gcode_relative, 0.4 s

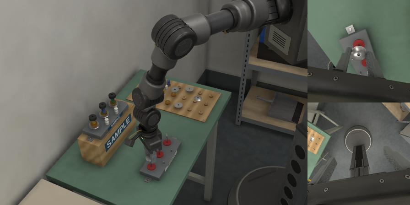R 305 -81 478, 0 0 -100, 0 -100 0, 110. L 10 710 80, 0 0 -100, 100 10 0, 36. Base. Camera -889 999 1125, 72 -26 -64, -37 -93 -5

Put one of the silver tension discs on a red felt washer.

T2 G91 G1 X0.0 Y-0.8 Z-16.8 A0.0 B0.0 C0.0 S30.8
